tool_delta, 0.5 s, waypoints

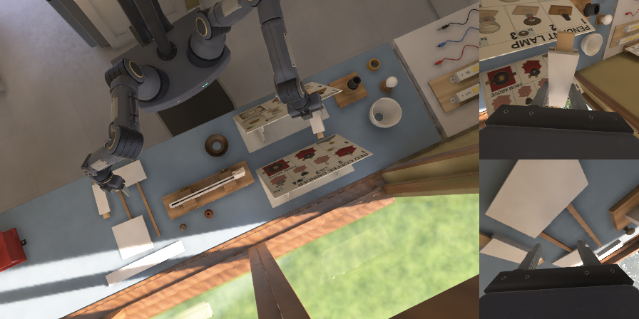R -531 1447 57, 17 89 -43, 94 -28 -19, 72. L 265 1157 324, 50 86 -10, 86 -48 18, 39. Base. Camera 1520, 0 99 14, 100 0 0

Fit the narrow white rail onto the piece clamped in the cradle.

R446402496502495433499 L500500499500500500490 B500500500
